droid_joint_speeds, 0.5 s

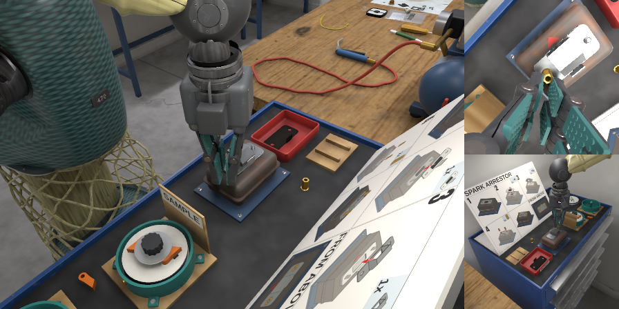R joints 155 24 25 104 -34 -65 103, 698 -205 89, 1 0 -100, 95 31 1, 9. Torso joints 484. Camera 894 -516 438, -38 64 -67, 88 47 -5

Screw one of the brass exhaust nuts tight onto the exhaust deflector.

[0.14, -0.25, -0.28, 0.07, 0.35, 0.16, 1.04, 1.00, 0.001]
